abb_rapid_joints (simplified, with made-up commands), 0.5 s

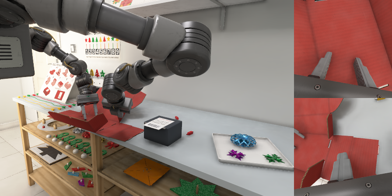R joints 66 53 -108 129 -9 -51 -79, 469 -188 889, 61 36 -70, 37 -92 -15, 0. L joints 85 13 -128 73 -31 29 -138, 527 65 818, -23 -44 -87, -88 48 0, 50. Torso joints 784. Base. Camera -158 -707 1149, 83 51 -22, 52 -85 1
T_ROB_R: MoveAbsJ [65.5,52.9,-107.5,128.6,-9.3,-51.2,-79.4], v10, fine, tool0;
T_ROB_R: g_MoveTo 0.0;
T_ROB_L: MoveAbsJ [84.5,12.7,-128.2,73.2,-30.9,28.8,-138.2], v10, fine, tool0;
T_ROB_L: g_MoveTo 49.5;
Set_torso [784.1];
Set_base [0.0,0.0,0.0];

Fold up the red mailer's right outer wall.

T_ROB_R: MoveAbsJ [85.5,36.4,-110.8,112.3,-53.3,-36.0,-27.1], v200, fine, tool0;
T_ROB_R: g_MoveTo 0.2;
T_ROB_L: MoveAbsJ [83.8,12.5,-128.4,72.8,-30.7,28.7,-138.4], v10, fine, tool0;
T_ROB_L: g_MoveTo 50.2;
Set_torso [785.0];
